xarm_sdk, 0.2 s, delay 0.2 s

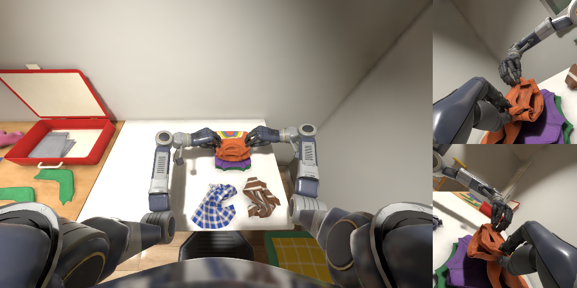R 496 -153 876, 8 61 -79, 10 78 61, 1, tips 15 38 125, 22 53 126, 4 55 126, -12 48 122, -28 49 109. L 492 -5 875, 17 -59 -79, -21 76 -62, 0, tips 14 -38 125, 22 -52 126, 4 -51 125, -13 -47 121, -28 -49 109. Base. Head 0 54. Camera 106 -1 1430, 58 0 -81, 0 -100 0
right.set_servo_cartesian([496.4, -152.7, 875.6, 142.2, 0.0, 172.8])
right.set_gripper_position(10)
right.move_thumb(14.9, 37.9, 124.6)
right.move_index(21.8, 53.1, 126.5)
right.move_middle(4.3, 55.0, 125.5)
right.move_ring(-12.2, 47.5, 121.9)
right.move_little(-27.9, 49.3, 108.7)
left.set_servo_cartesian([491.5, -5.4, 875.5, -142.0, 0.0, -164.4])
left.set_gripper_position(0)
left.move_thumb(13.5, -38.0, 124.6)
left.move_index(21.6, -51.6, 126.1)
left.move_middle(3.6, -50.6, 125.1)
left.move_ring(-12.6, -47.2, 121.4)
left.move_little(-27.9, -49.3, 109.2)
base.move(0.0, 0.0, 0.0)
head.move(0.1, 54.4)

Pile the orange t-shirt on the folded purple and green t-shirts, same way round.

right.set_servo_cartesian([484.1, -152.7, 861.6, 142.1, -0.1, 171.8])
right.set_gripper_position(0)
right.move_thumb(20.4, 76.9, 103.4)
right.move_index(18.6, 27.9, 114.1)
right.move_middle(4.8, 43.7, 119.7)
right.move_ring(-12.1, 47.0, 121.7)
right.move_little(-27.9, 49.7, 109.2)
left.set_servo_cartesian([481.8, -5.5, 861.1, -142.1, -0.1, -165.3])
left.move_thumb(19.8, -76.0, 104.4)
left.move_index(18.4, -27.4, 114.0)
left.move_middle(4.8, -40.4, 119.6)
left.move_ring(-12.6, -47.2, 121.7)
left.move_little(-27.9, -49.5, 109.1)
base.move(0.0, 0.1, 0.0)
head.move(0.2, 54.4)
